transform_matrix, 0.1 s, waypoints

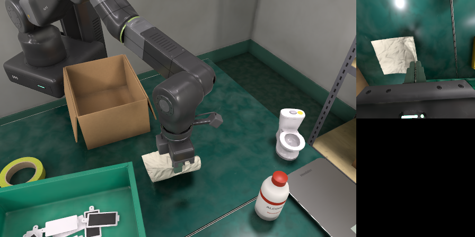R 326 680 838, 0 0 -100, 74 68 0, 2. Camera 726 874 1434, -65 -31 -70, -43 90 0
matrix: -0.678 0.735 0.003 0.326 0.735 0.678 0.001 0.680 -0.001 0.003 -1.000 0.838; gripper: 0.002

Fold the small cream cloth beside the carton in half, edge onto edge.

matrix: -0.678 0.735 -0.001 0.310 0.735 0.678 0.001 0.663 0.002 0.000 -1.000 0.830; gripper: 0.000
